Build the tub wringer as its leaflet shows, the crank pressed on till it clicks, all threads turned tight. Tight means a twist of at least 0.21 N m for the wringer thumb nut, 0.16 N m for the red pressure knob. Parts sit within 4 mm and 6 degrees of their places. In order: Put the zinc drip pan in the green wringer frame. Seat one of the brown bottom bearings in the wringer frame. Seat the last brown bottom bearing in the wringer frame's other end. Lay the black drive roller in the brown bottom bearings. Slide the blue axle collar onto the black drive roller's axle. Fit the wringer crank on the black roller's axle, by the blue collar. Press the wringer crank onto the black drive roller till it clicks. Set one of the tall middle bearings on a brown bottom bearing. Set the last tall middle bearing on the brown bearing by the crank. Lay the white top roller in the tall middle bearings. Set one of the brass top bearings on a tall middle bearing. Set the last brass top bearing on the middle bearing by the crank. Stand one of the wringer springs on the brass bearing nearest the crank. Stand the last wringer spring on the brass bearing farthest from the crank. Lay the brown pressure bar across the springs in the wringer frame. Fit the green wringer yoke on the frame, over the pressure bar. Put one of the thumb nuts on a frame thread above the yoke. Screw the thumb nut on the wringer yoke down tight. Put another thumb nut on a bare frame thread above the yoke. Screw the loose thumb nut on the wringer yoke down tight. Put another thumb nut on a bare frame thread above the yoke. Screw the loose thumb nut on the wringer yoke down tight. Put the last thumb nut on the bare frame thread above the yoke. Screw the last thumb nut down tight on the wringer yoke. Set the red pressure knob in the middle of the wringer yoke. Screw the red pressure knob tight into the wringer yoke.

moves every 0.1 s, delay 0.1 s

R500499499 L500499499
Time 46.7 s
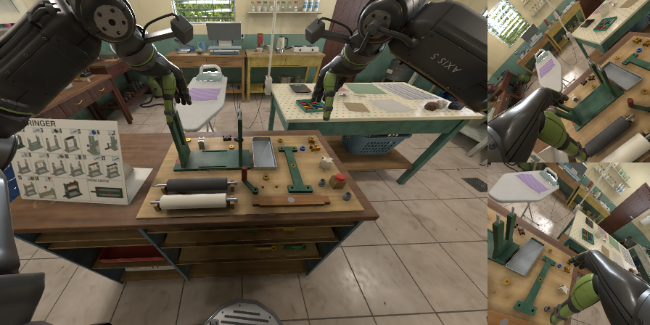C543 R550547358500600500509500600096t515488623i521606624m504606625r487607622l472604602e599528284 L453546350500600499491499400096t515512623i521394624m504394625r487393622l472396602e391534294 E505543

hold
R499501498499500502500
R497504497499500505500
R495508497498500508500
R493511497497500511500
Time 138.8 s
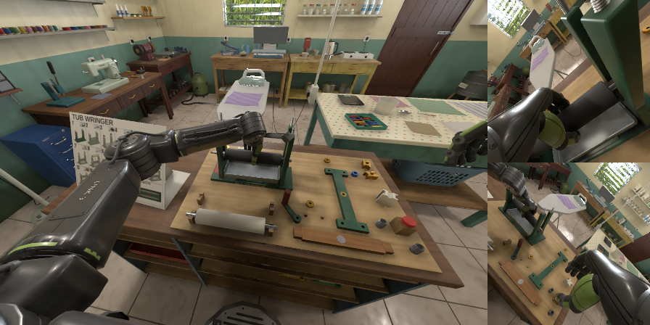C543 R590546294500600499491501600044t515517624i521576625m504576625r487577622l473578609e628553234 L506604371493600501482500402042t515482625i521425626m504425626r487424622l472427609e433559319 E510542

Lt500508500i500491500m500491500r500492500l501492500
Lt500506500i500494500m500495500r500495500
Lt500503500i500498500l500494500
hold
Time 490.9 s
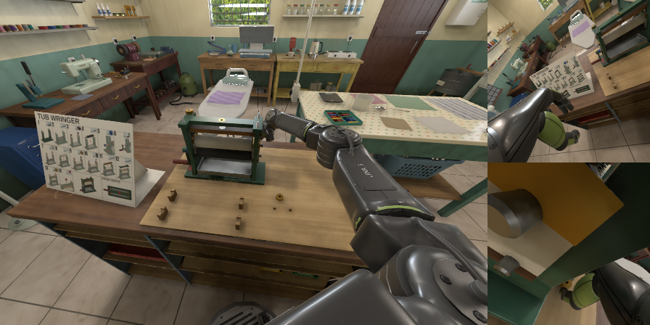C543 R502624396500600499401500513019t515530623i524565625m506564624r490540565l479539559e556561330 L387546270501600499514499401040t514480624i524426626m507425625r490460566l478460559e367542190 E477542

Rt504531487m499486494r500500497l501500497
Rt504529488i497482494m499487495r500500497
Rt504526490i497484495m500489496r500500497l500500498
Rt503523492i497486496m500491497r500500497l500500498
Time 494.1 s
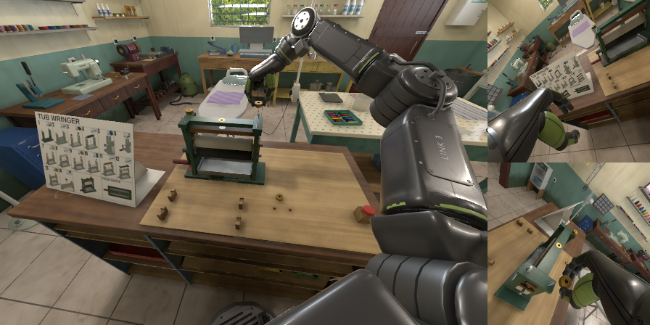C543 R510553383499600502401499512019t516530623i524565625m506563625r490543556l478542551e572527322 L387546270501600499514499401040t514480624i524426626m507425625r490460566l478460559e367542190 E477542

hold
Rt502514496i498490497
Rt502515496m500495498
R500499498
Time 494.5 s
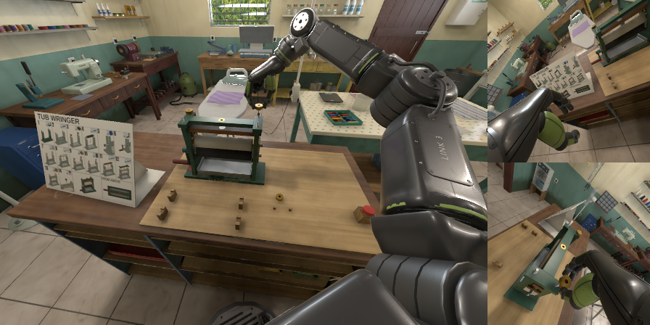C543 R510554381500600498401501512019t515530623i524565625m506563625r490543556l478542551e573528322 L387546270501600499514499401040t514480624i524426626m507425625r490460566l478460559e367542190 E477542

hold
hold
R502503499501500501500t502513496m500496498
R502507498501500502500
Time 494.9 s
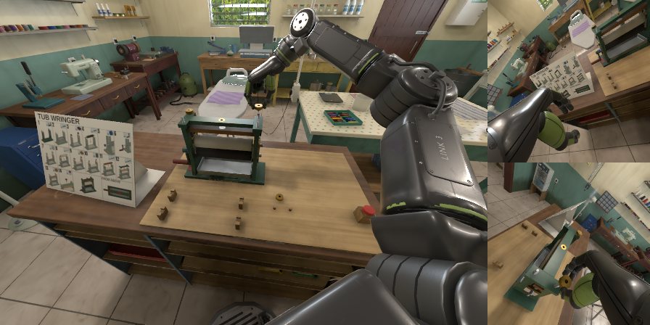C543 R510555381500600498401500512019t515530624i524565625m506563625r490543556l478542551e573528322 L387546270501600499514499401040t514480624i524426626m507425625r490460566l478460559e367542190 E477542

R502508498
R501506498500500501500
R501505499
R501505499
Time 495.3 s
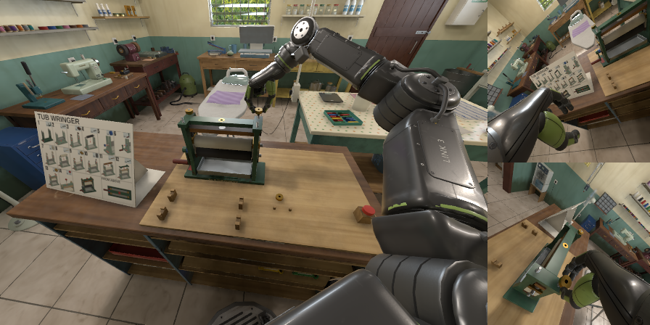C543 R510558380498600499401498512019t516530624i524565625m506563624r490543556l478542551e575530321 L387546270501600499514499401040t514480624i524426626m507425625r490460566l478460559e367542190 E477542

hold
hold
hold
R500501499500500499500t502515496i498489497
R500503499500500498500
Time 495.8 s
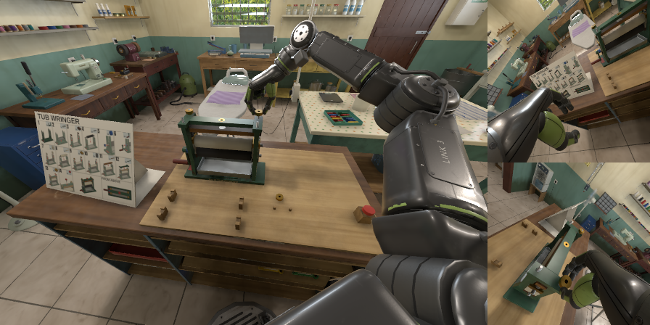C543 R510559380498600499401498512019t516530624i524565625m506563624r490543556l478542551e576531321 L387546270501600499514499401040t514480624i524426626m507425625r490460566l478460559e367542190 E477542

R500504500
R501502499500503499500
R501500499500521499500
R501500499500540499500e523487484
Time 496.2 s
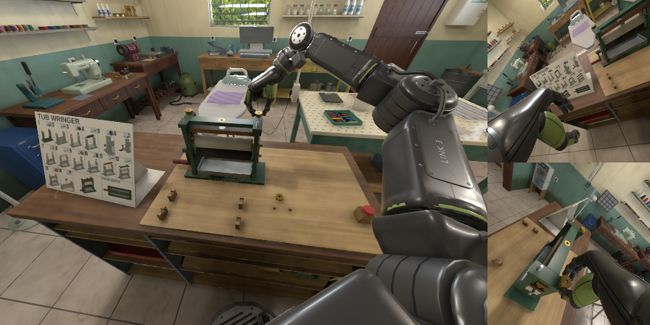C543 R510561380500600499401501514019t515530624i524564625m506563624r490543556l478542551e576531322 L387546270501600499514499401040t514480624i524426626m507425625r490460566l478460559e367542190 E477542

R501499499501548500500t502514496i498491497m500497500
R501499499501547501500e513480484
R501500499500546501500t503513496
R501500499500547500500
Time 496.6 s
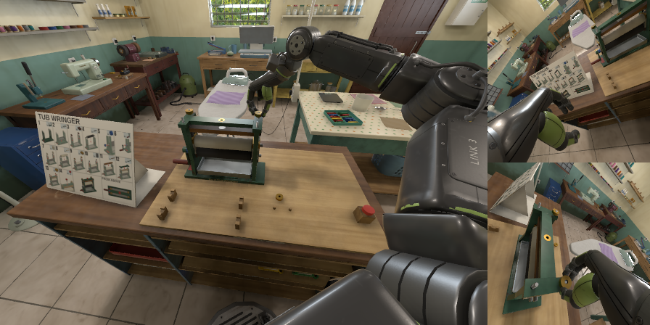C543 R510561380501600499429501570019t515530624i524564625m507563625r490543556l478542551e583524315 L387546271501600499514499401040t514480624i524426626m507425625r490460566l478460559e367542190 E477542

R500500499500548500500t503512496i499492497m499498499e482475497
R500500499500550500500
R500500498499553500500t503514496i499492497m500498499
R500500499499554500500t503517495i498490497m500496499
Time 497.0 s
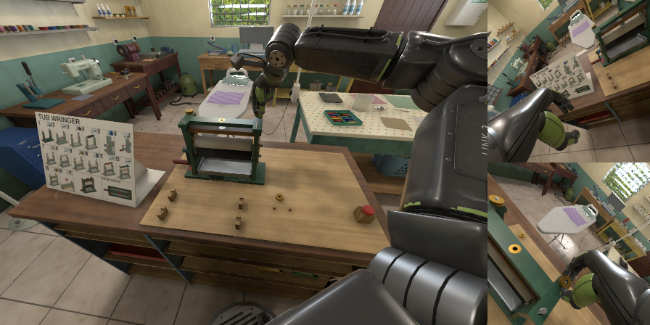C543 R510561380501600499492501600019t515529624i524564625m506563625r490543556l478542551e577514314 L387546271501600499514499401040t514480624i524426626m507425625r490460566l478460559e367542190 E477542

R500500499500554500500t503520494i498488497m500494498e452494512
R500500499500554500500t504520493i498488496
R500501499499554500500t504521493i498487496m500494498
R500501499499554500500t504520494i498488496e443505509
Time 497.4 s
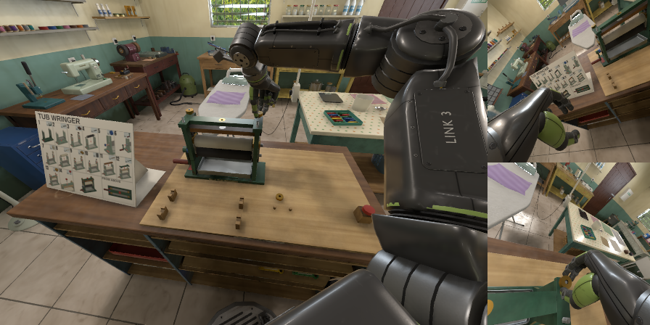C543 R510560380500600500565500576018t514530624i524564625m506562625r490543556l478542551e558510318 L387546271501600499514499401040t514480624i524426626m507425625r490460566l478460559e368542190 E477542

R500501499499545500500t503512497i499493498m500497499
R500501499499525500500t501502500i500499500m500499500
Rt500498500i500502500m500502500
R501501499t501496500i500504500m500504500
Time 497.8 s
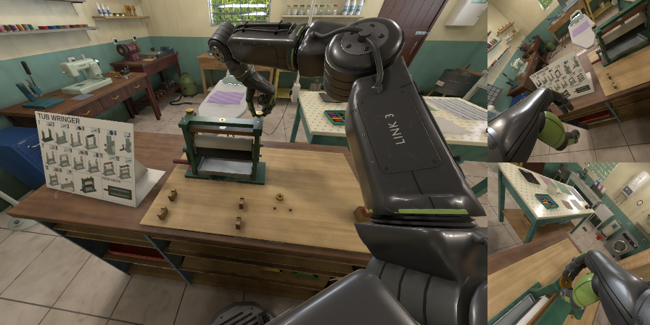C543 R510560380501600500597499524019t514529624i524564625m506563625r490543556l478542551e541513321 L387546271501600499514499401040t514480624i524426626m507425625r490460566l478460559e368542190 E477542

hold
hold
Ri500501500m500502500r500499502l500499502
Rt500499500i500501500m500502500r500497504l500499503
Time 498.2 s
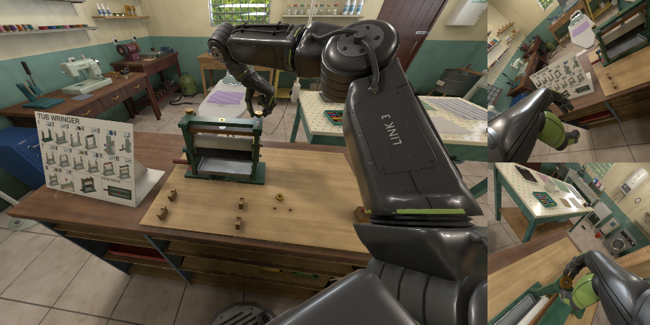C543 R510561380501600499597499523027t515525624i524568625m506567625r490543556l478542551e540513321 L387546270501600499514499401040t514480624i524426626m507425625r490460566l478460559e368542190 E477542

R501499499500491500500i500501500m500502500r500498506l501497504
R501499500500468500500i500501500r500499504l501499505e529489494
R502499500500449501500
R503499498500442501500r500500502l500500503
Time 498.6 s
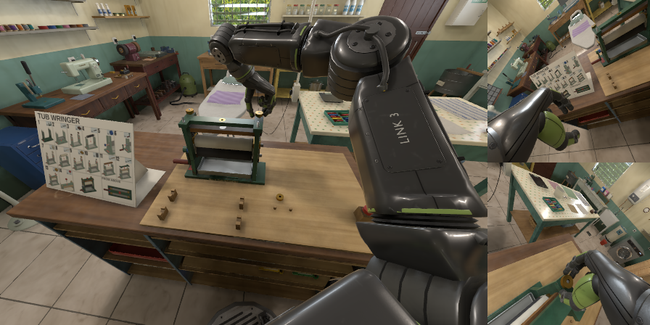C543 R510561380501600499590499543029t515525624i524569625m506569625r490540562l479539555e546511319 L388546270501600499514499401040t514480624i524426626m507425625r490460566l478460559e368542190 E477542

R502499498500441501500r500500502e557505491
R502499499500441501500r500500502l500500502
R501499499500442501500r500500502e550519492
R502499500500445501500r500500502
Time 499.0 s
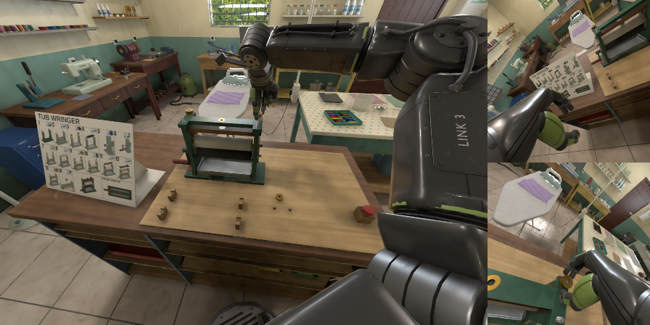C543 R510561380501600499525501597029t515525624i524569625m506569625r490540564l478539558e569512316 L387546270501600499514499401040t514480624i524426626m507425625r490460566l478460559e367542190 E477542

R502498500500448501500
R502499500500451501500
R502499500501452501500
R502499501501452501500t500503500i500496500m500496500e501530512
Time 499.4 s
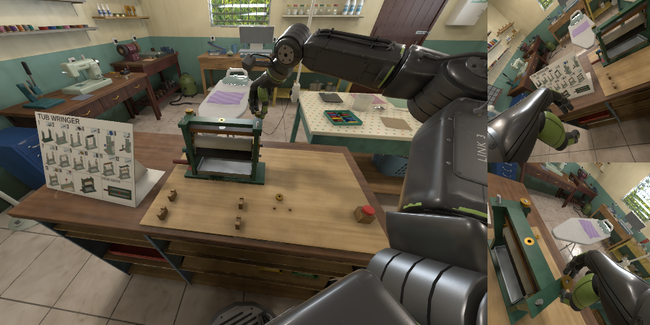C543 R510561379501600498449502586030t515525624i524569625m506569625r490540566l478540559e583523315 L387546271501600499514499401040t514480624i524426626m507425625r490460566l478460559e367542190 E477542

R501499501500451501500e488534519
R501500500500455501500i500496500m500496500e480534521
R501500499500473500500t500503500i500496500m500497500
R501500499500497500500i499500500
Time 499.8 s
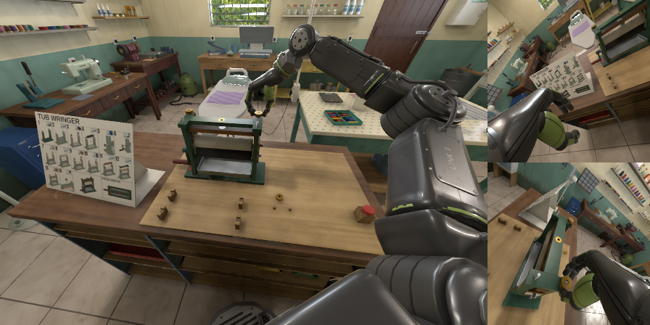C543 R510561380500600499406501533023t515527624i524566625m506565625r490540566l478540559e579536321 L387546271501600499514499401040t514480624i524426626m507425625r490460566l478460559e367542190 E477542

R502498498500523500500t501500500i499499500m501500500
R502499498500542500500t502514496i499493498m500494497r500500498l501500499
R501499498500549500500t503524492i498487496m500489495r500500497l501500497
R500499498500549500500t503527490i498485495m499486494
